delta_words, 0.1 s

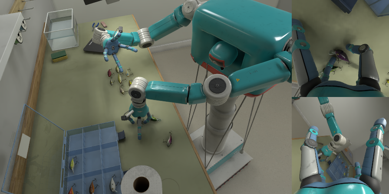R -146 535 798, 57 0 -82, -81 -12 -57, 126, tips 0 -72 124, 92 0 113, 0 73 123, -90 0 114. L -87 786 616, -9 100 1, -100 -9 -5, 40, tips 0 27 123, 96 0 109, 0 -26 123, -94 0 110. Camera 801, -5 71 70, 100 7 0

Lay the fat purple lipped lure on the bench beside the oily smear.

R right 0t500500500i504500496m500499500r496500497 L right 0 close 17t500491497i495500504m500513495r501500501
